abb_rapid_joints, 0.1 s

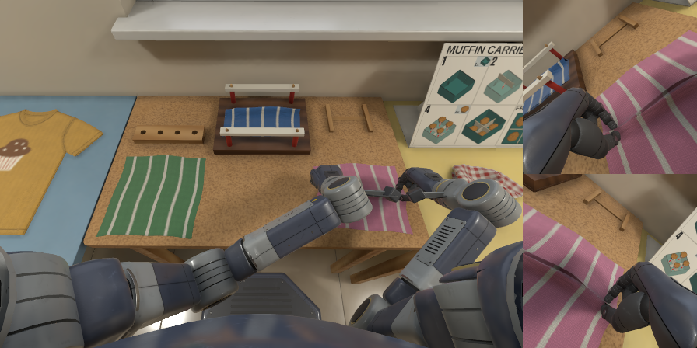R joints 87 5 -42 107 29 -84 -37, 381 -387 15, 0 5 -100, 100 -3 -1, 0, tips 15 39 123, 16 56 124, 6 45 62, -10 43 56, -22 42 51. L joints -58 29 -5 75 -28 -84 61, 388 -187 15, 0 -5 -100, -100 3 0, 0, tips 17 -38 123, 18 -54 124, 7 -45 62, -10 -43 56, -22 -42 51. Torso joints 538. Base. Head 0 60. Camera 98 -1 622, 50 0 -87, 0 -100 0
T_ROB_R: MoveAbsJ [86.9,4.7,-42.4,107.1,28.9,-83.6,-37.4], vmax, fine, tool0;
T_ROB_R: g_MoveTo 0.0;
T_ROB_R: Set_thumb [15.3,39.2,122.6];
T_ROB_R: Set_index [16.2,56.1,123.9];
T_ROB_R: Set_middle [6.2,44.9,62.3];
T_ROB_R: Set_ring [-10.0,43.2,55.8];
T_ROB_R: Set_little [-21.9,41.7,50.9];
T_ROB_L: MoveAbsJ [-58.5,29.4,-5.4,75.1,-28.3,-83.8,61.0], vmax, fine, tool0;
T_ROB_L: g_MoveTo 0.0;
T_ROB_L: Set_thumb [16.5,-37.8,123.1];
T_ROB_L: Set_index [18.0,-53.9,123.9];
T_ROB_L: Set_middle [6.5,-45.0,62.4];
T_ROB_L: Set_ring [-10.1,-42.9,55.8];
T_ROB_L: Set_little [-22.0,-41.9,51.1];
Set_torso [538.1];
Set_base [0.0,0.0,0.0];
Set_head [0.1,60.1];

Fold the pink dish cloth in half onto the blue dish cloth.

T_ROB_R: MoveAbsJ [86.8,4.9,-42.4,107.2,28.9,-83.8,-37.1], vmax, fine, tool0;
T_ROB_R: Set_thumb [16.0,49.6,118.7];
T_ROB_R: Set_index [18.0,45.0,119.8];
T_ROB_R: Set_middle [6.2,44.4,62.8];
T_ROB_R: Set_ring [-10.2,43.5,55.6];
T_ROB_R: Set_little [-21.5,41.6,51.1];
T_ROB_L: MoveAbsJ [-58.5,29.5,-5.4,75.2,-28.2,-84.0,60.8], vmax, fine, tool0;
T_ROB_L: Set_thumb [16.8,-49.2,118.9];
T_ROB_L: Set_index [19.0,-44.0,119.8];
T_ROB_L: Set_middle [6.5,-44.8,63.2];
T_ROB_L: Set_ring [-10.6,-42.4,56.0];
T_ROB_L: Set_little [-21.6,-41.9,51.2];
Set_base [0.1,-0.1,0.0];
